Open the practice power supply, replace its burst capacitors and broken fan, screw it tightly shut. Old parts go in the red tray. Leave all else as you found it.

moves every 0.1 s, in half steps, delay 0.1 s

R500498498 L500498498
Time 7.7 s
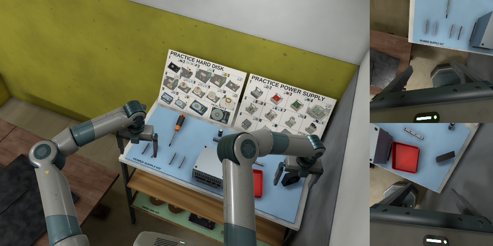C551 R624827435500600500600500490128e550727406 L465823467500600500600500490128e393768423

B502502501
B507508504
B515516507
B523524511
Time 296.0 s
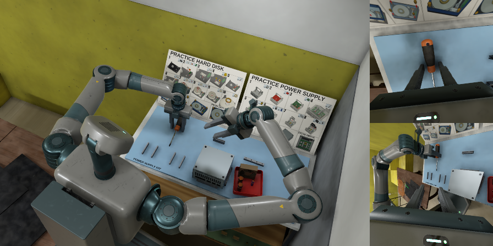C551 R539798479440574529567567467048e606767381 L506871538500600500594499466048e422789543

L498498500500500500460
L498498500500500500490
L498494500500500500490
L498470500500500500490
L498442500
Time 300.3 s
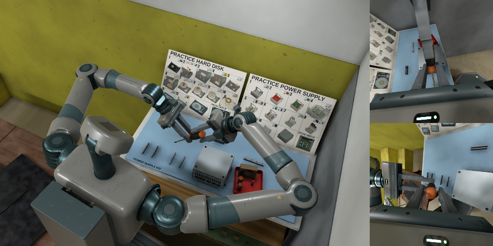C551 R525815485439574529566567468048e606772391 L522822487563571470457500410026e405790546

hold
hold
hold
hold
R498498500500500498460
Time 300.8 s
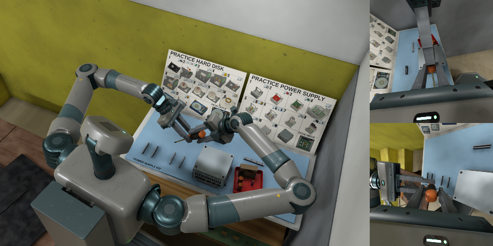C551 R523816486439574529566567468048e606773393 L522822487563571470457500410026e405790546

R498498500500500498460
R498498500500500500461
hold
hold
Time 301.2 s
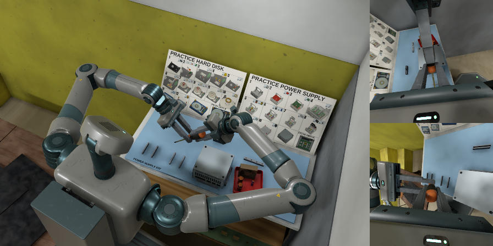C551 R523816486439574529567567468029e606773393 L522822487563571470457500410026e405790546

hold
L496498497500500498521
hold
hold
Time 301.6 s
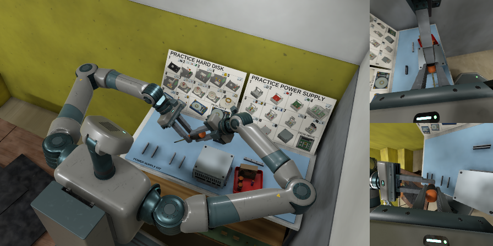C551 R524816486439574529567567468028e606773393 L522822487563571470457500410041e405790546

L498498500
hold
hold
L483482505
L467466513
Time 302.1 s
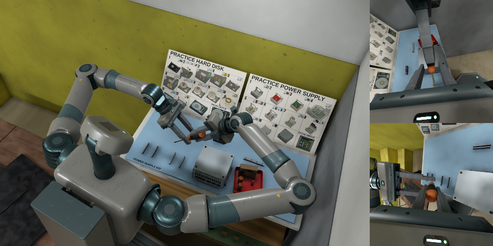C551 R524816486439574529566567468028e606773393 L522822487564571470457500410047e404790546

L446450524501502504500
L428450529504502511500
L420478534512502524500
R498498498500500498500 L416516533518500537500
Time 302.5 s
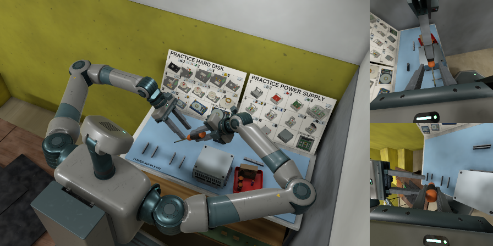C551 R523816486439574529566567468028e606773393 L512815492560574471456500410047e397783546

R503496496503494496500 L413552535524500551500
R509494493505486493500 L411572536529500559500
R520492489506472489500 L407578538530500564500
R527490486509462483500 L407578536532500566500e558450495
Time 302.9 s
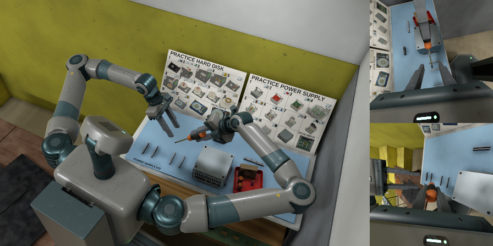C551 R525816485440575526570566473028e606772393 L499825497537591482456500410047e399775546

R535486481511450480500 L414568533529500559500e558458493
R542484480514444476500 L424558530526500553500e556466493
R548484477514438474500 L441542525520500540500
R550484478515436472500 L457530517516500529500
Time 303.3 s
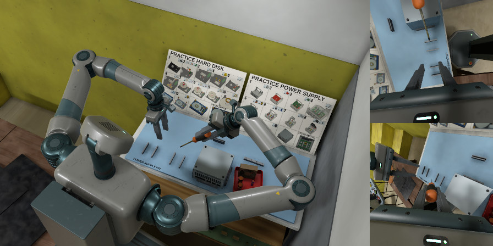C551 R531814483443581515582558499028e605771396 L487835502508600496456500410047e407770545

R550484478515436472500e491478533 L472516510509500518500
R549484475513436472500 L485508504
R549484474515434470500
R547486471515434470500
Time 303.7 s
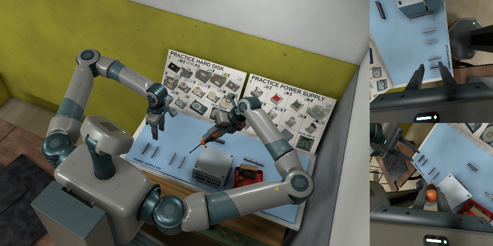C551 R539812479453588503584544532028e604768400 L484837504500600500456500410047e410769545

R544490467515434470500
R541492462515436472500
R538496455515436472500e499484496
R536498451513434472500
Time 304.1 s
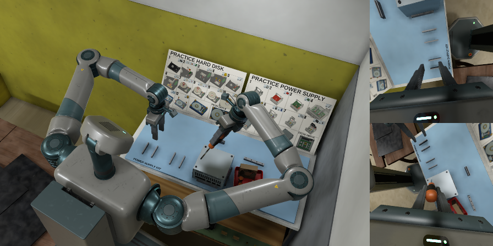C551 R546811474467594497572527563028e604766401 L484837504500600500456500410047e410769545

R534498451513434472500
R534498451513434472500
R534498453515436472500
R532498453515438472500
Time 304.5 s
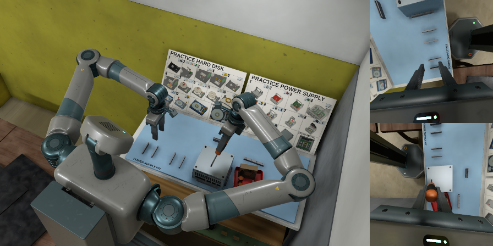C551 R552811466484599495548512587028e604764398 L484837504500600500456500410047e410769545

R529498456512444476500
R525498461509450479500
R519498473509462483500
R511498480506472489500
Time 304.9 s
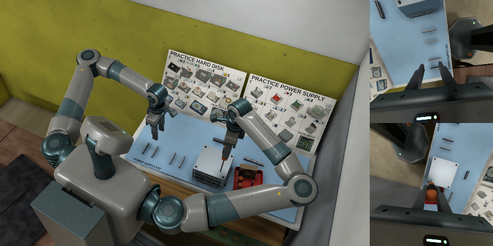C551 R557811460497600499522502597028e605764393 L484837504500600500456500410047e410769545

R506498487503484492500
hold
hold
hold
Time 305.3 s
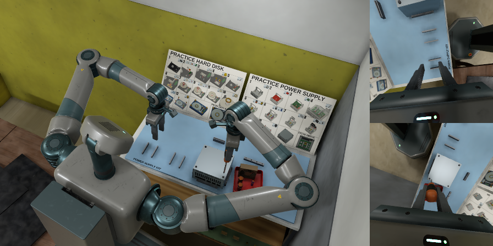C551 R558811458500600500516500599028e605765391 L484837504500600500456500410047e410769545

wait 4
R494502489
R493508481500498500500
R493514479
R494518485
R497518493e501506496
